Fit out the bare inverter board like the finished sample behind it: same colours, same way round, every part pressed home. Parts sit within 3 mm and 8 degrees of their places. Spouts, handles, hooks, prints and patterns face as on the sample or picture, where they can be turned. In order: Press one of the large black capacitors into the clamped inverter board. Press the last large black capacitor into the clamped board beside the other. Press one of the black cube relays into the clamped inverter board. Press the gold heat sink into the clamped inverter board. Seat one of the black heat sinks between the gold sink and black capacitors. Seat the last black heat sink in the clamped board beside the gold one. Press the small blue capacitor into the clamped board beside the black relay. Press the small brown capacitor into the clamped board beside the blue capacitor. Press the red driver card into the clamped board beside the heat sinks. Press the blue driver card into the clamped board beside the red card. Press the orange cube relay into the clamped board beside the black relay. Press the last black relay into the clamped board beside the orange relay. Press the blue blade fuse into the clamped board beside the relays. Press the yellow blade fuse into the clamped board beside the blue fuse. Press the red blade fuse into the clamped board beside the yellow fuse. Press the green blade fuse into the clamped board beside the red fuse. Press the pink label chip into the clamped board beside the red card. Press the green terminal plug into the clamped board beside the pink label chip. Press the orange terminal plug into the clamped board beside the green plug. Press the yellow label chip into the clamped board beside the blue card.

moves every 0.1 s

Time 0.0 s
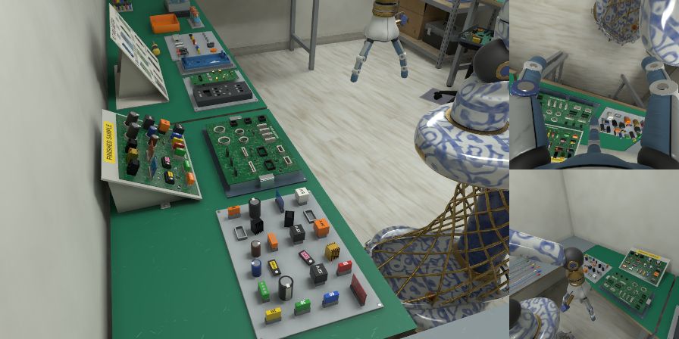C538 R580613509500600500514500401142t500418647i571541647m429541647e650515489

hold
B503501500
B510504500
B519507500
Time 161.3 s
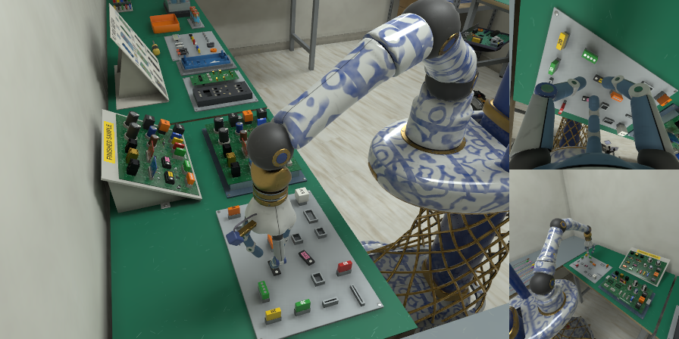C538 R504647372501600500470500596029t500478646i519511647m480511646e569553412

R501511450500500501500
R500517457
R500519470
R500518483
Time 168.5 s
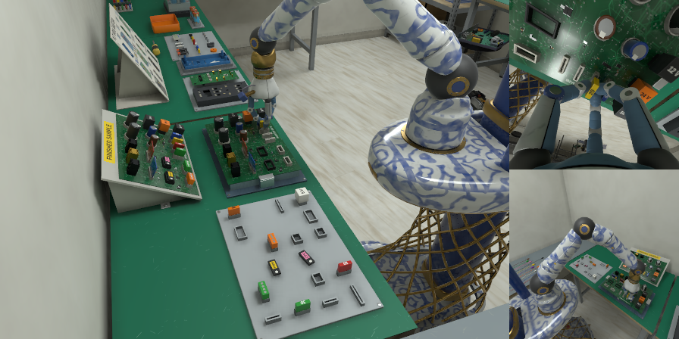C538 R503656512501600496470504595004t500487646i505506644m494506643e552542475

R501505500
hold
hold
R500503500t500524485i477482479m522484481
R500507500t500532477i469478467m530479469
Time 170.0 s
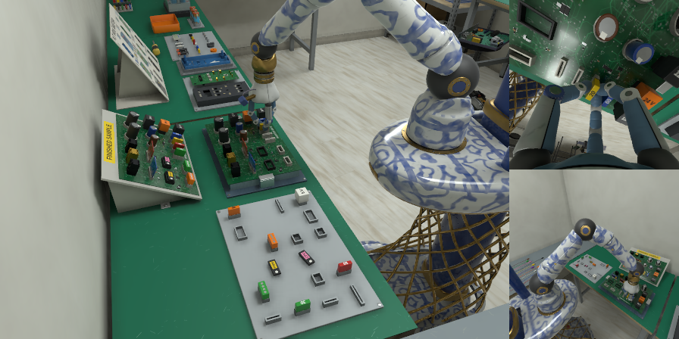C538 R503658512500600496470504595003t500489645i504507643m495507642e551543476

R501506501t500525484i474482476m524483478
R501502501t500509496i490493494m509493494
R501500501t500499500i500499500m500499500
R501500501t500499500i501500500m499500500
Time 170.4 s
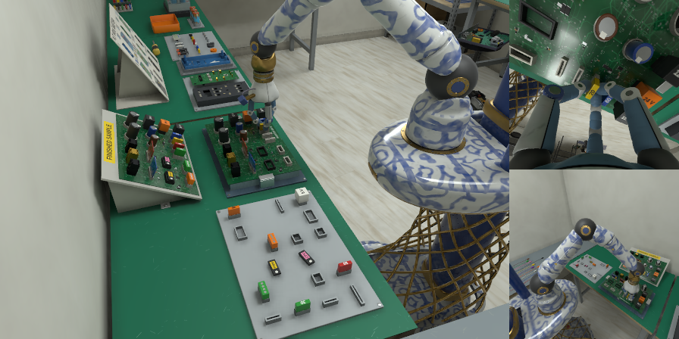C538 R503658512501600496470504595006t500486646i506507644m494507643e551543475

Rt500499499i501501499m499501499
Rt500499499i501501499m499501499
R500500500t500496499i506503500m495502500
Rt500494501i510504502m493502503
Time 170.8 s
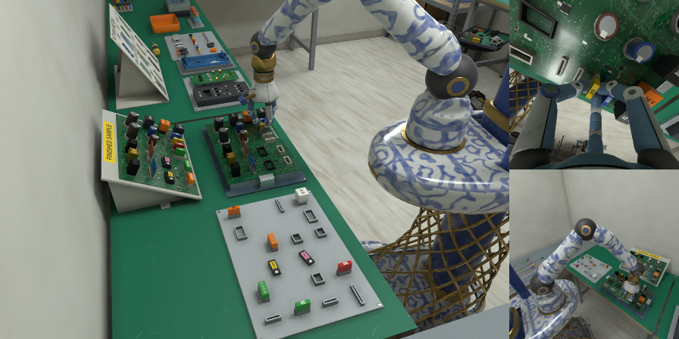C538 R504658512501600496470504595012t500483645i508508643m491509643e551543475

Ri513504503m491502503
Ri513504503m492501503
Ri505501502m495501502
Ri500499501
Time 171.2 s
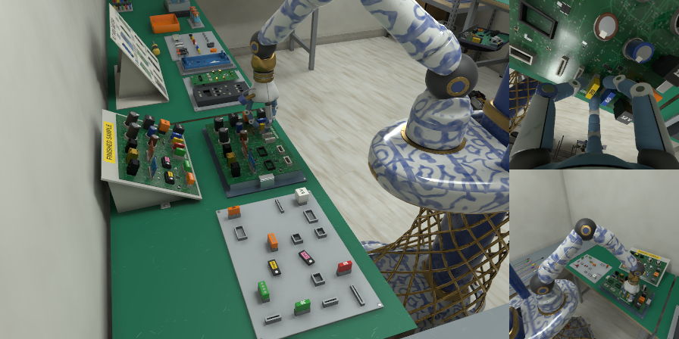C538 R503658512501600496470504595028t500479646i521512647m482510646e551543475

R500496500
R500490500t500498500i499500500m498501500
R501480498
R502472494
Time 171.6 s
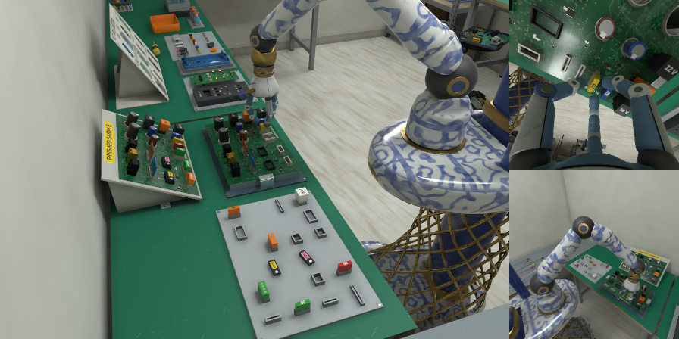C538 R504652511501600496470504595029t500478646i519511647m481511646e553541475

R504476486
R507485476
R510493463
R513497454
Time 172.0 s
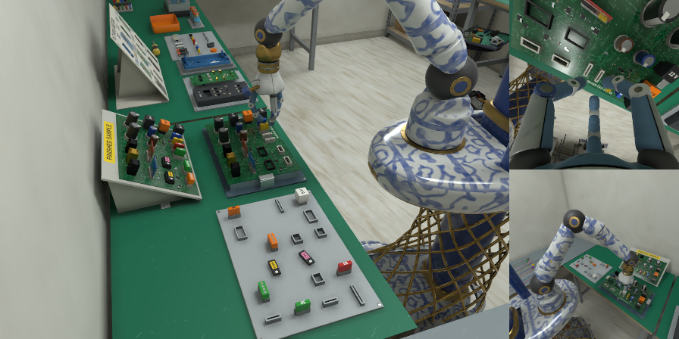C538 R507646499501600496470504595029t500477646i519512647m480512646e559534469

R515499449501500499500
R515500447
R515500446500500500500
R515500446
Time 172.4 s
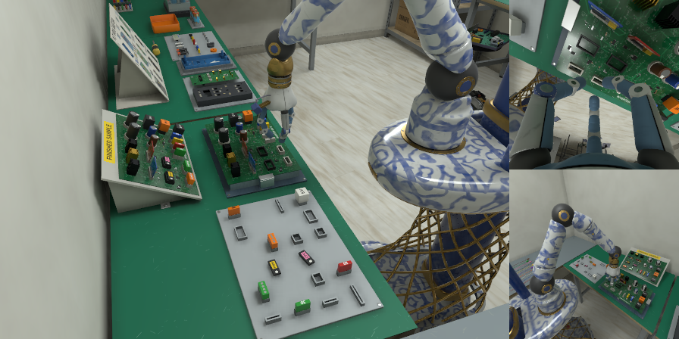C538 R514646477501600497470503595029t500477646i519512647m480512646e568529459

R516500447500500500500
R516500447
R515499446
R515500446500500500500
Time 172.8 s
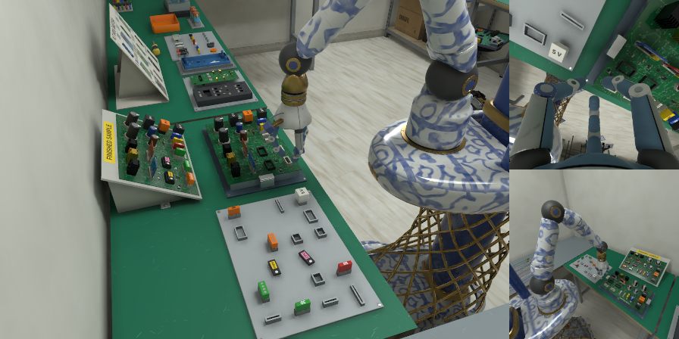C538 R521646454500600498470502596029t500477646i519512647m480512646e576525451

R516500446
R516500446
R515499447500500500500
R515500447
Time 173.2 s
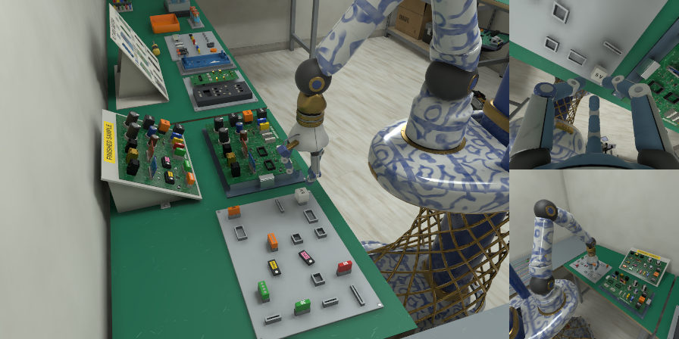C538 R528646432500600499471501596029t500477646i519512647m480512646e582525443

R516500447e512503478
R516500446
R515500446500500500500
R515500447
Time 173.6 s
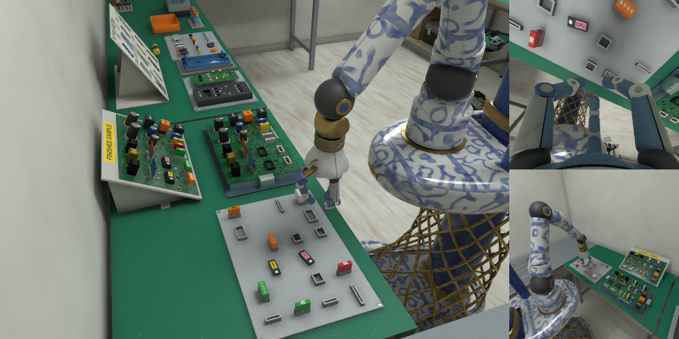C538 R535646409500600500471500596029t500477646i519512647m480512646e587526433

R515502447
R516506448500500500500
R514512453
R512516461
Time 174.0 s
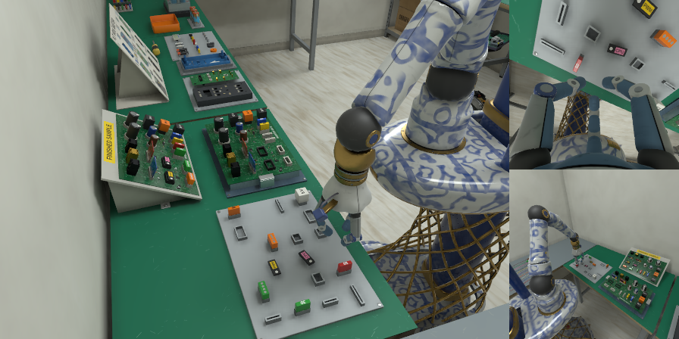C538 R541650388500600501471499596029t500477646i519512647m480512646e590531423

R508518473
R505517484
R502511493
R500506499
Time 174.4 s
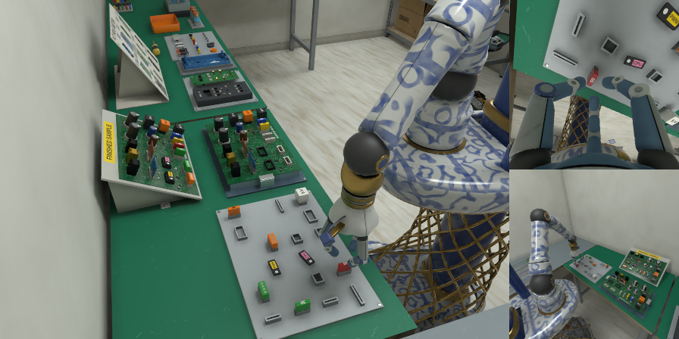C538 R543656382500600500471500596029t500477646i519512647m480512646e589536416

hold
hold
hold
R501504500
R501509500
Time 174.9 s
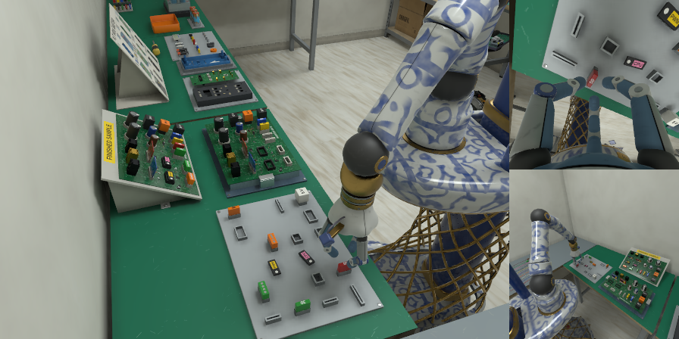C538 R543657382500600500471500596029t500477646i519512647m480512646e589536416

R501514500
R501516500t500502500i497498500m502499500
R500514501t500504500i495497500m504497500
R500509501t500504500
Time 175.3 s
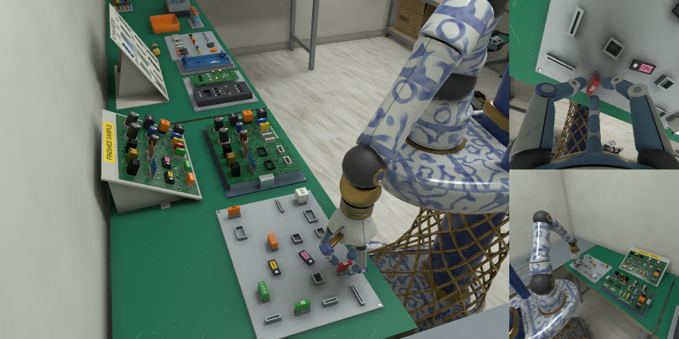C538 R543663382500600500471500596025t500479646i517510647m482511647e587539413

Rt500504500i495497499m504497500
R500501500t500504500i495497499m504498500
Rt500504500i496497500m504498500
Rt500504500i496497500m504498500
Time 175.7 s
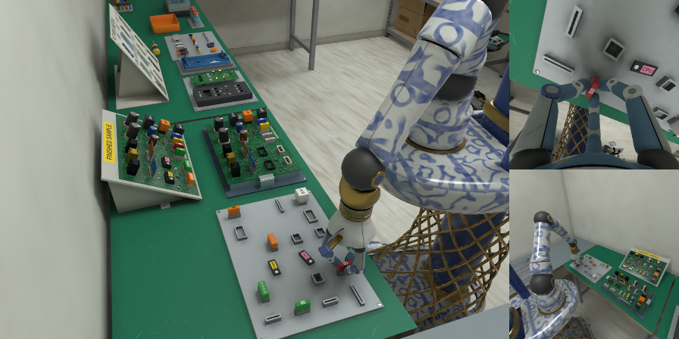C538 R543664382500600500471500596015t500484646i512507646m486508647e586540413

Rt500499500i496497500m505497500
Rt500504498i495497497m505497497
Rt500512494i486491491m514491491
Rt500520489i479487483m520488484
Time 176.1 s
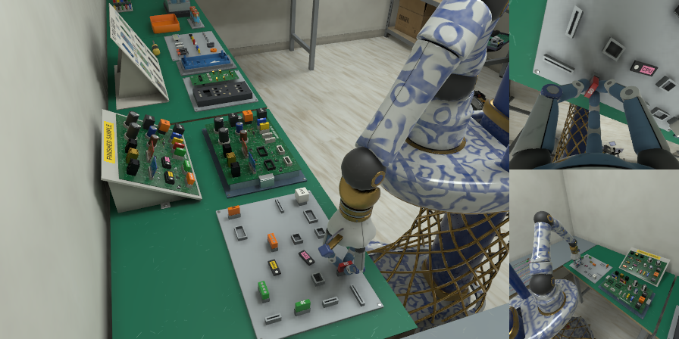C538 R543664382500600500471500596007t500485646i508506645m492506645e586540413

Rt500521488i478486482m521487483
hold
Rm519487485
Ri481486484
R500499500
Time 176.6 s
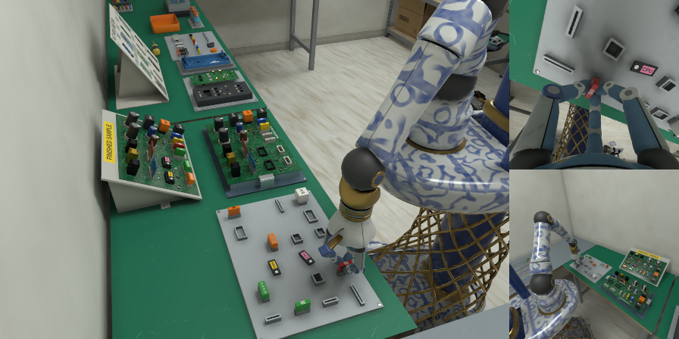C538 R543664382500600500471500596004t500486645i505505644m494505643e586540413

R500495500
R500490501
R499478504
R497468508
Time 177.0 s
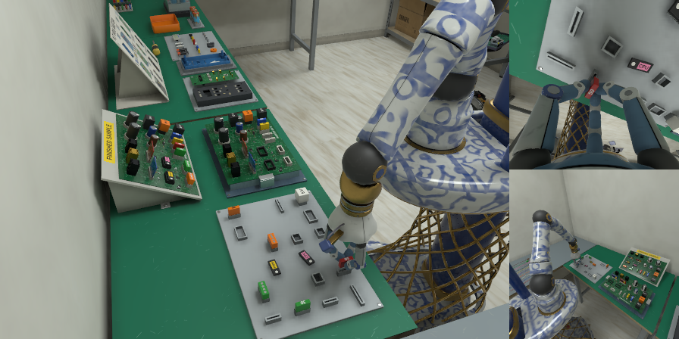C538 R543659383500600500471500596004t500486645i505505644m494505643e588537415

R494467519
R491473530
R488484542
R486494549
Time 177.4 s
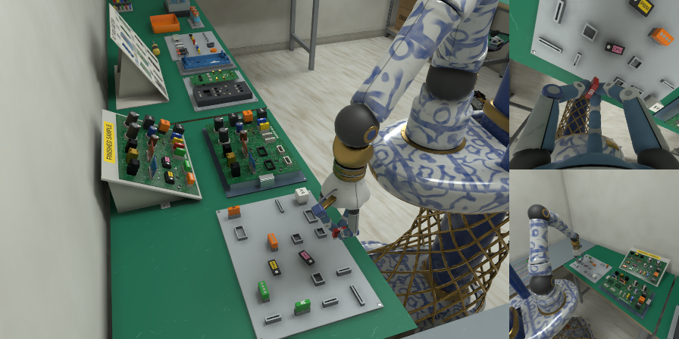C538 R539648395500600499471501596004t500486645i505505644m494505643e589529426

R484499553
R483499554500500500500
R484500555
R485500555
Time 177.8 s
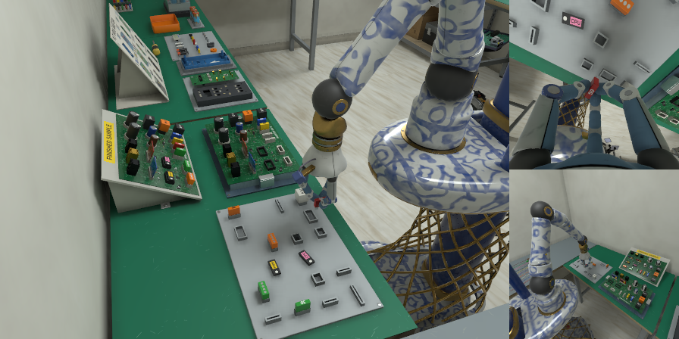C538 R532648417500600498471501596004t500486645i505505644m494505643e585526436

R484500554500500500500
R484499554
R484500555
R484500555
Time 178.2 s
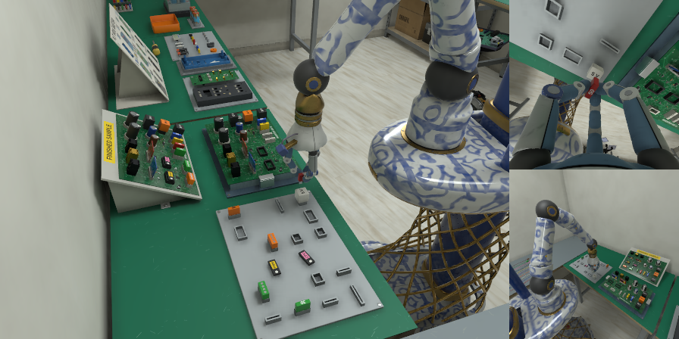C538 R525648440500600498471502596004t500486645i505505644m494505643e580525444

R484500555500500499500
R485500554
R484500554
R484500554
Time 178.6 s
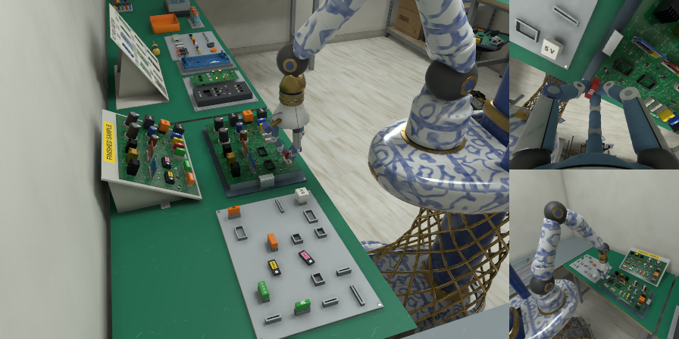C538 R519648463501600497471503596004t500486645i505505644m494505643e573527453

R484500554
R485500554500500500500
R485500554
R485501553
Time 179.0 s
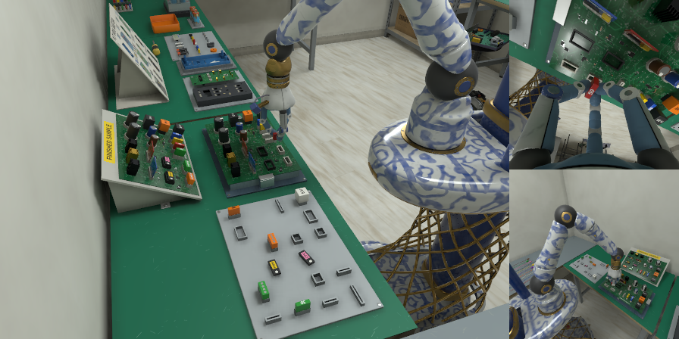C538 R512648486501600497471504596004t500486645i505505644m494505643e564531462

R486503548
R488505542500500501500
R491509530
R495512518
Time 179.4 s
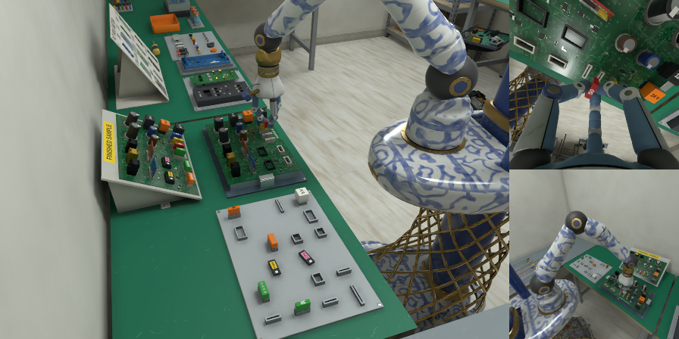C538 R506650503501600496471504595004t500486645i505505644m494505643e557536470

R498511508
R499507503
hold
hold
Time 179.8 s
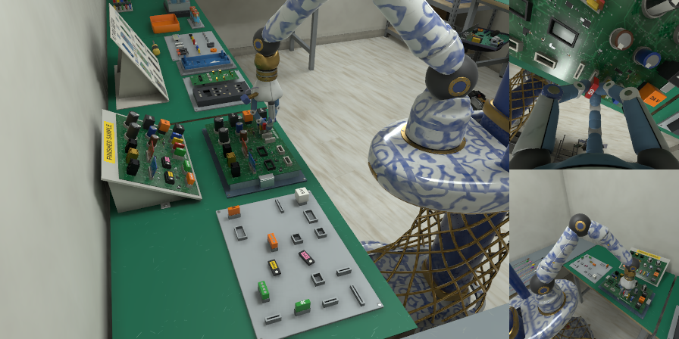C538 R505654505501600496471504595004t500486645i505505644m494505643e555538472

hold
hold
R500502500
R500504500500500499500
R500506500
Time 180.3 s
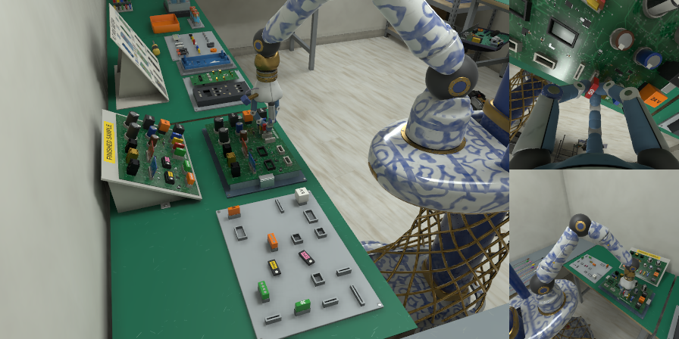C538 R506654505501600497471504595004t500486645i505505644m494505643e554539472

R500508500
R501506500
hold
hold
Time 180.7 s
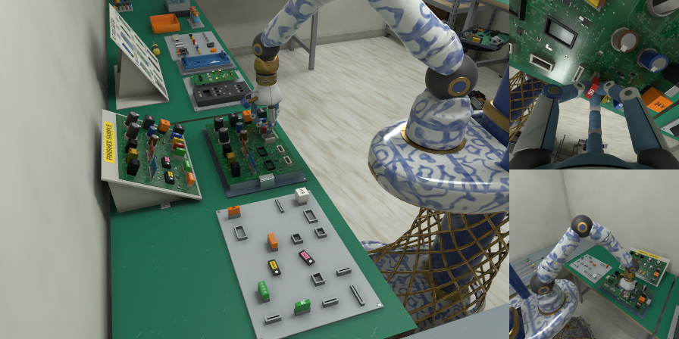C538 R506657505502600497471504595004t500486645i505505644m494506643e553540472

hold
hold
R500503500t500528482i472481473m528482474
R500507500t500532478i468479466m531480468
R500509500t500532477i468479465m532479467
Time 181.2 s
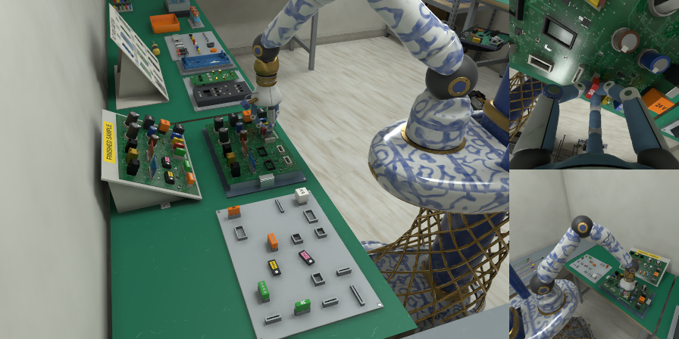C538 R505658505501600497470504595003t500487645i505506644m495506643e553541472

R501509500
R501513500i468478465e493507499
R501515500
R501515500
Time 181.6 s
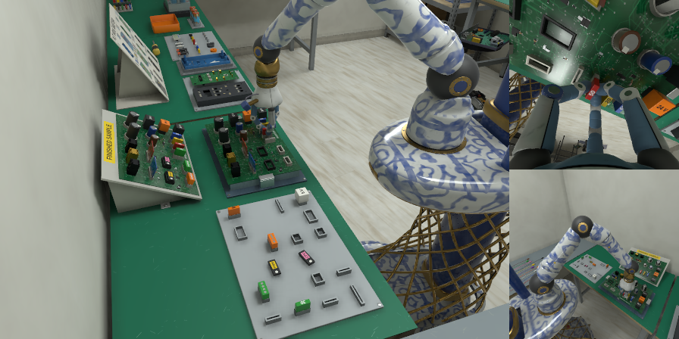C538 R505659505501600497470503595003t500488644i504506643m495506643e552541472

hold
hold
R501510500
R501505500t500524485i474482476m525483477
R501502500t500509496i490493494m510493494
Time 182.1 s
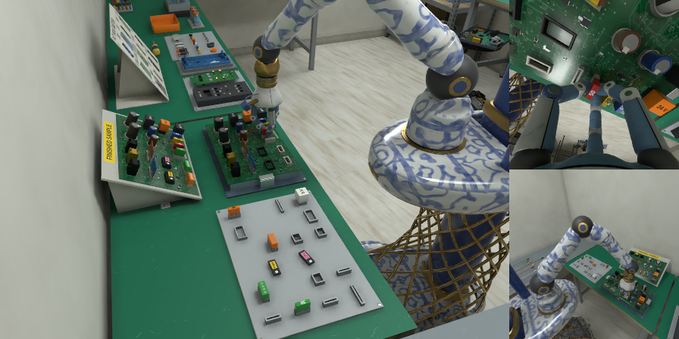C538 R505658505501600497470503595003t500487645i505506644m495506643e552541471

R501499501t500499500i500499500m500499500
Rt500499500i501500500m499500500
R500500500t500499499i501501499m499501499
Rt500499499m498501499
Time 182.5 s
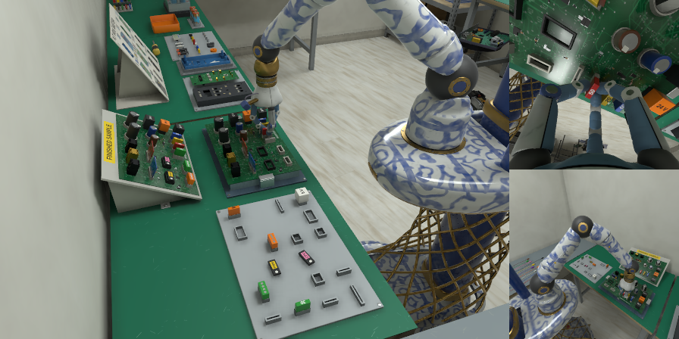C538 R506658505502600497470504595008t500484645i507507644m493507643e552541471

Rt500496499i506504500m494503500
Rt500493501i511505502m492503502
Ri514505503m491503503
Rt500498502i514505504m493502503
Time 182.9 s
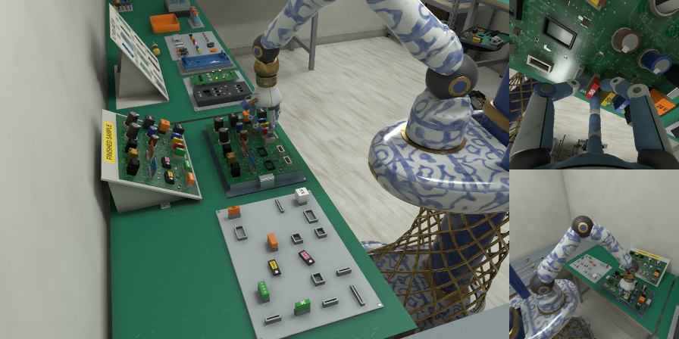C538 R505658505502600497470504595025t500478646i517511645m485510645e552541471

Ri507502502m496501502
R501499500i500500501m498500501
R500496500i497499500
R500490500t500499500i498499500m498500500
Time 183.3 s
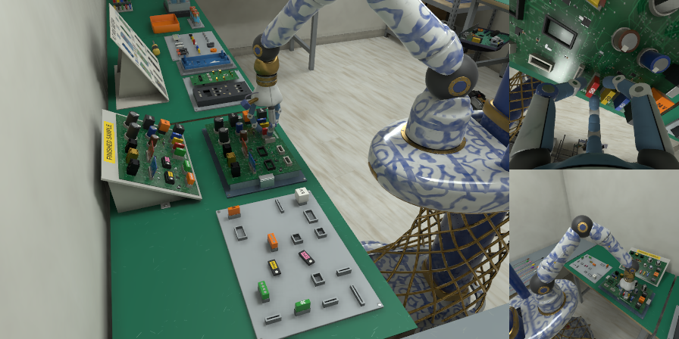C538 R506657505502600496471504595028t500479647i520512647m482511647e553541471

R500480498
R500473495
R501476485
R502485475
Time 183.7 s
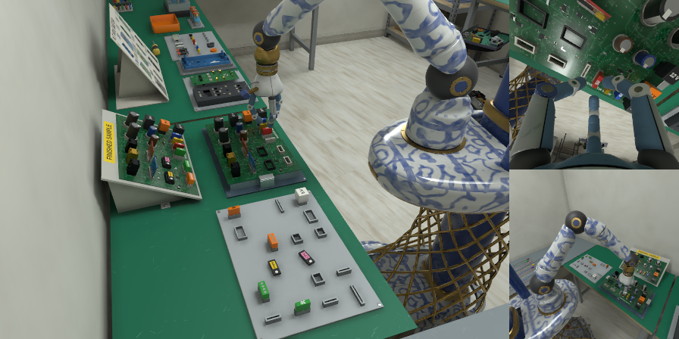C538 R506647501501600497470504595029t500478647i520511647m480511647e558536469

R503493462
R504498452
R504500447500500500500
R504500445
